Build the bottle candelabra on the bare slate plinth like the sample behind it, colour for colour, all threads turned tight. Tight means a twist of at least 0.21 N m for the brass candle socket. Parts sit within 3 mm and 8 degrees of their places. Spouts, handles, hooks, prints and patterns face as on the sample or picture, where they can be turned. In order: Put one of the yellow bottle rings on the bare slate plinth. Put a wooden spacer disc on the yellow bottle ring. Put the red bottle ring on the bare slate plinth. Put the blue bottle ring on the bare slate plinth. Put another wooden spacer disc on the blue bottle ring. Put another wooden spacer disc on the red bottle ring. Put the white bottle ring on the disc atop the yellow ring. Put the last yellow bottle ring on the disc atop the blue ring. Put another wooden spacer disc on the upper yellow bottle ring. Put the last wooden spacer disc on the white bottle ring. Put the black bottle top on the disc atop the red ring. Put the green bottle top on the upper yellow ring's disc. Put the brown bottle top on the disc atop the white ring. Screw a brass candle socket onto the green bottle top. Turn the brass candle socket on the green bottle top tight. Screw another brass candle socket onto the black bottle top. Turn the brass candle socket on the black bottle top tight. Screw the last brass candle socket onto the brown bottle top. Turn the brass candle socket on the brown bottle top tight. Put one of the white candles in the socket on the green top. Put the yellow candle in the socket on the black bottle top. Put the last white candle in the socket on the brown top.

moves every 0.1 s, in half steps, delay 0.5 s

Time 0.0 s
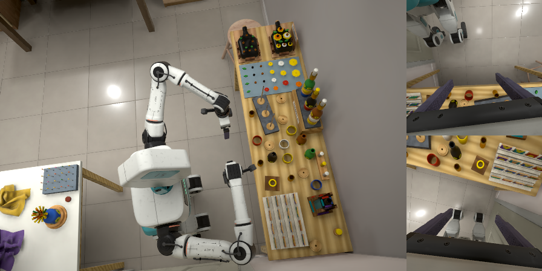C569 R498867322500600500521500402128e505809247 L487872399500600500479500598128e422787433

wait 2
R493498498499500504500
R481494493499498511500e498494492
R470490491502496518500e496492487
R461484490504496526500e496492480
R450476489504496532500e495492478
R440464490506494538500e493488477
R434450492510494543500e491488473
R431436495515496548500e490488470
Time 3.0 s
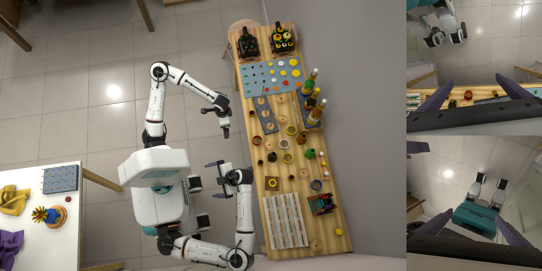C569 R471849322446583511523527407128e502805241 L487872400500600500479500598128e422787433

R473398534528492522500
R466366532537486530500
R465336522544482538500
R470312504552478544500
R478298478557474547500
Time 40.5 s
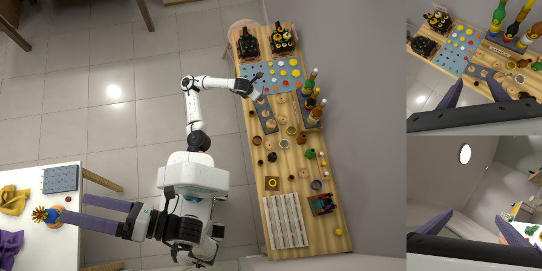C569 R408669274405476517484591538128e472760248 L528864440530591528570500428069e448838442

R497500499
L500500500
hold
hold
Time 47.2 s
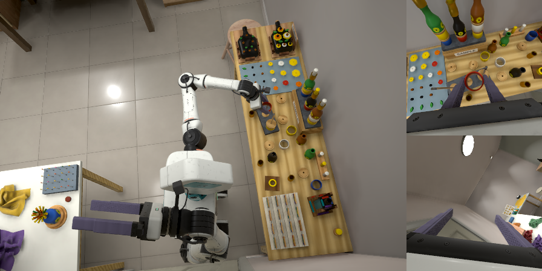C569 R413669271403476508480591536128e482760253 L546876427545589501505499400053e445835445

hold
L500500500
L500502500
L500518500
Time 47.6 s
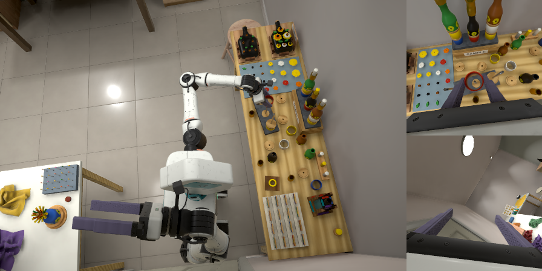C569 R413669271403476508480591536128e482760253 L549878435545589505512500401053e446834445

L502538499e499506498
L502564499e493508498
L501582502e493504498
L498594501e495502497
L500594500
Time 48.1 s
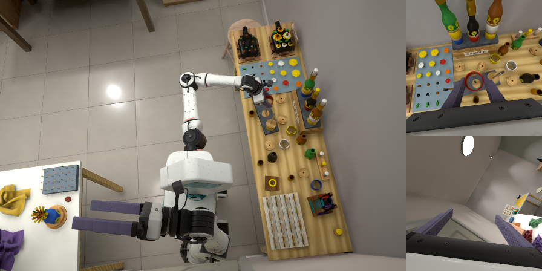C569 R413669271403476508480591536128e482760253 L549878435545589505511500401053e446834445

L500586500
L499574498
L499550498
L498528501
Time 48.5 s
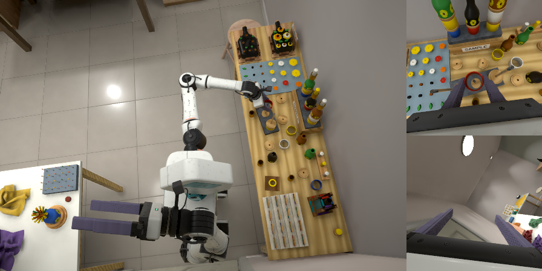C569 R413669271403476508480591536128e481760253 L549896435545589505511500401053e445836445

L498518501
L500516500
hold
L500502500
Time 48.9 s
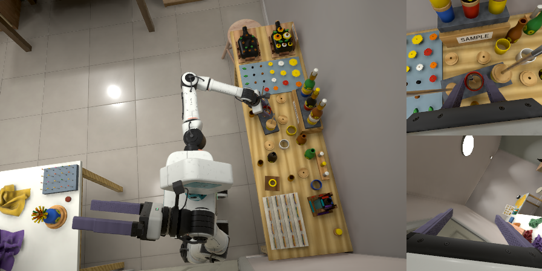C569 R413669271403476508480591536128e482760253 L549911435545589505511500401053e446835445

hold
hold
L500502500499500503513
hold
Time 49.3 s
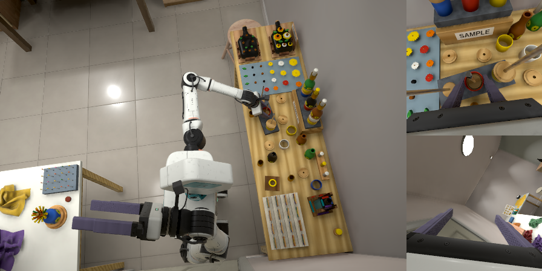C569 R413669271403476508480591536128e482760253 L549915435545589505511500401053e447835445

hold
L500502500500500500500
L500502500
hold
L500488500
L500466500
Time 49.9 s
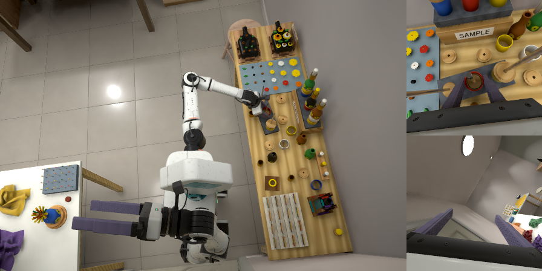C569 R413669271403476508480591536128e482760253 L549915435545589505511500401063e448835445

L500440500
L500414500499502498500
L500400500501504497500e484508497
L502394499e496510499
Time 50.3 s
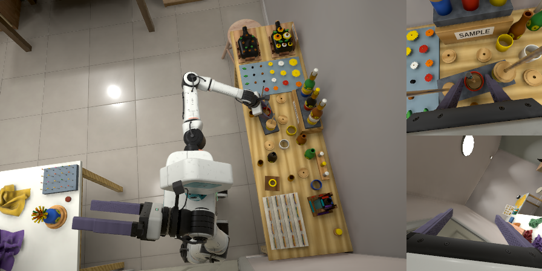C569 R413669271403476508480591536128e482760253 L549915435545589505511500401066e447835445

L502394499500504500500
L502394499499504498500
L506400492499504498500
L512414479499504498500
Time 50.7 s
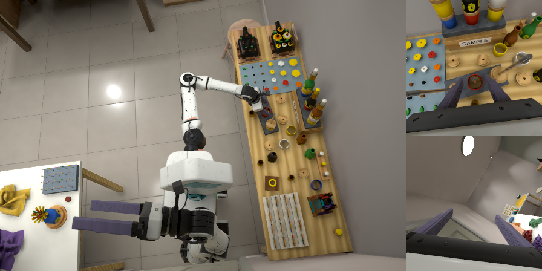C569 R413669271403476508480591536128e482760253 L549898435546589504510500400066e444835444

L524438463501504497500
L535470445501504497500
L542500428499504498497
L547524418499504498500
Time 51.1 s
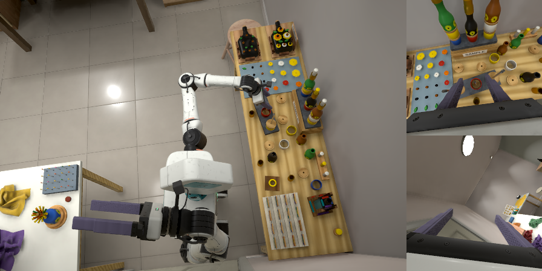C569 R413669271403476508480591536128e482760253 L549874434547588503507500400066e446835445

L550536414501506497500
L550540413501506496500
L550540413499506496500
L550542414499506496500e570486484
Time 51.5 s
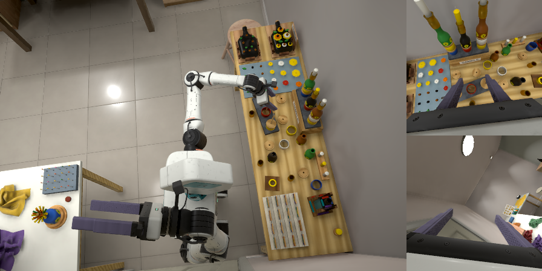C569 R413669271403476508480591536128e482760253 L556867423549587502504500400066e456832445

L550540414499506496500e575484478
L550538414499506496500
L548540415499506496500
L548540415499506496500
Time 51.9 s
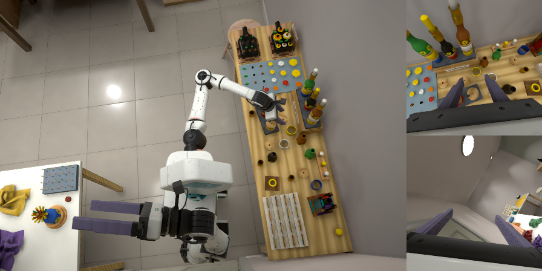C569 R413669271403476508480591536128e482760253 L567875404550586500500500400063e470829444

L548540415499506496500
L550540413499506496500
L550540414501506496500
L550538414501506496500e573510439
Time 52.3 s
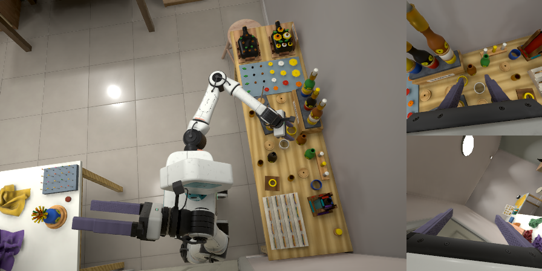C569 R413669271403476508480591536128e481760253 L576883387552586498496500400063e483827440

L548538415e569510434
L548540415499504496500e562516432
L548540415499506496500
L548540415
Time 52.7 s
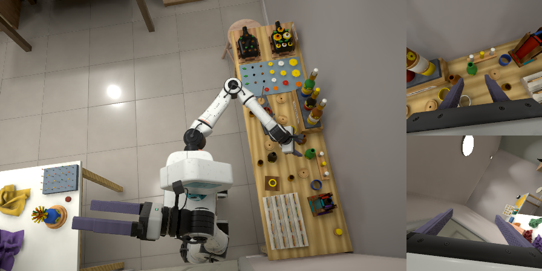C569 R413669271403476508480591536128e481760253 L589893366554584495492500400063e505829427

L549538417499504496500
L546536422
L537532440499502498500
L522526464499502498500
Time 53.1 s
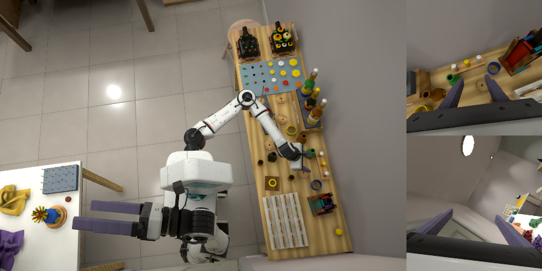C569 R413669271403476508480591536128e482760253 L599902347555583493488500401063e519832412

L510518486
L503508497
hold
hold
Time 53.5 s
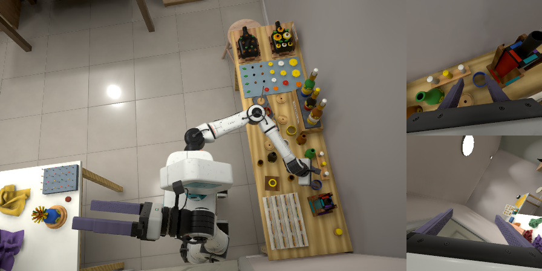C569 R413669271403476508480591536128e481760253 L609910330556583492486500401063e527838395

hold
L500518500
L500538500502502499500
L500542500e501514491
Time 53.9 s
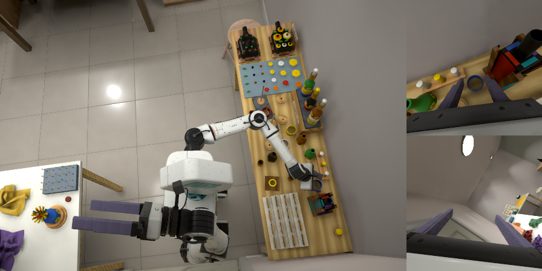C569 R413669271403476508480591536128e481760253 L610912328556582491486499401063e528840392

L500532500
L500518500
hold
hold
L500498500500500500460
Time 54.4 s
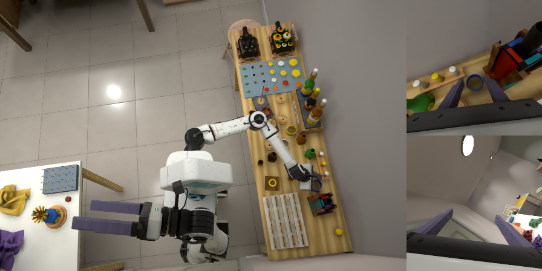C569 R413669271403476508480591536128e481760253 L610918328556582492485500401063e528843391

L500498500500500500460
L501500502500500500460
L501500502500500500460
L500496500500500500490
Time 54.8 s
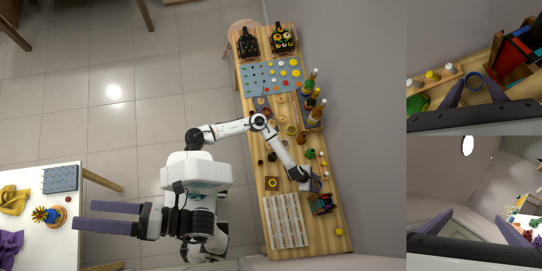C569 R413669271403476508480591536128e481760253 L610921328557582492485500401063e528844391

L498480501500500500490
L497460503500500500490
L490448520500498500500
L481446538
L471446560500496500500
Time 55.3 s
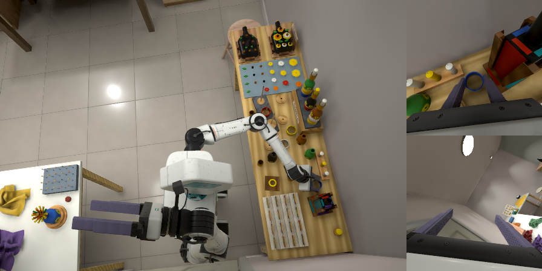C569 R413669271403476508480591536128e481760253 L610921328557582492485500401054e528843391

L463446573500496500500
L458444579500496500500e458464577
L459442581501496502500e452462572
L459444581501494502500e448468567
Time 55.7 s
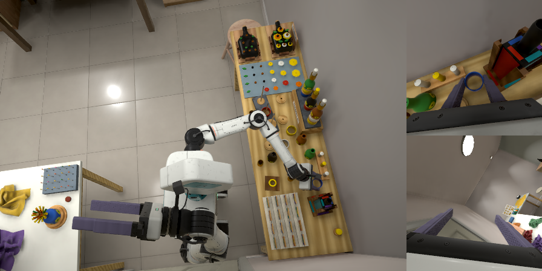C569 R413669271403476508480591536128e481760253 L608912331557582492485500401053e526838397

L459444581501494502500
L459444581500494500500
L459442581500494500500
L459444581501494502500
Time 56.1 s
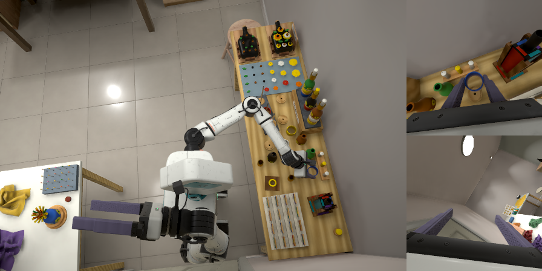C569 R413669271403476508480591536128e482760253 L600900347558581493488500401053e517831414

L458444579501494502500
L459444581501494502500
L459444581500494500500
L457446583500494500500
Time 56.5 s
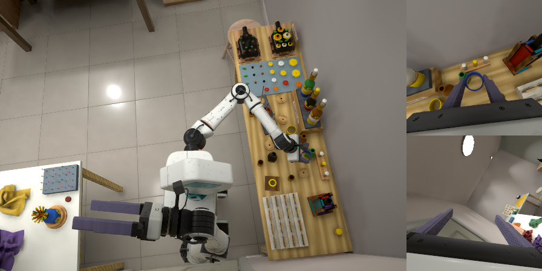C569 R413669271403476508480591536128e482760253 L592889362558582495492500400053e507827425

L456452586500494500500
L454462586501494502500
L454470591501492502500
L454480593502492499500
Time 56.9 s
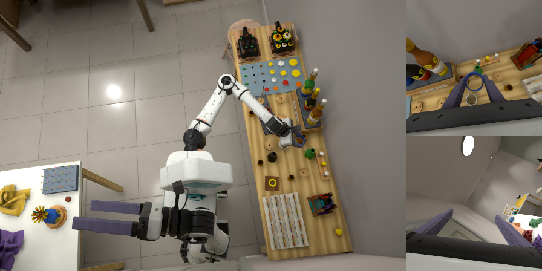C569 R413669271403476508480591536128e482760253 L582875382557582498497500400053e488825437

L452490593502494499500
L450496594500496500500
L451500596501494502500
L450500594501494502500e434524498
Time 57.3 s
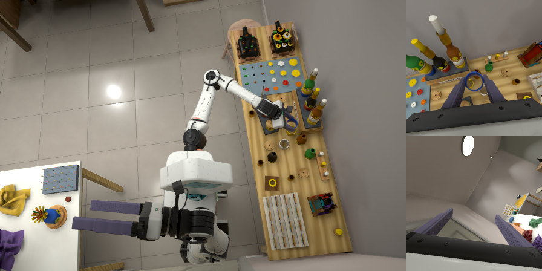C569 R413669271403476508480591536128e482760253 L573866398557582500500500400053e475826442

L450500594500494500500e439526494
L450500594500494500500e445528493
L452500593e453524492
L458502585500496500500
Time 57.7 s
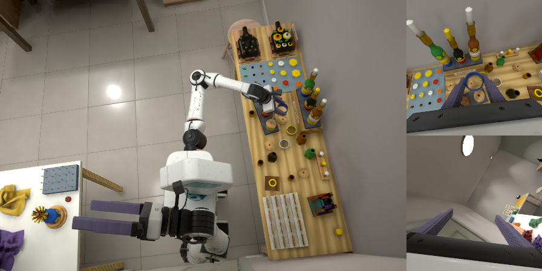C569 R413669271403476508480591536128e482760253 L561863422558582503505500400053e454832445

L463504573
L475512546503498501500
L488518521
L496514508
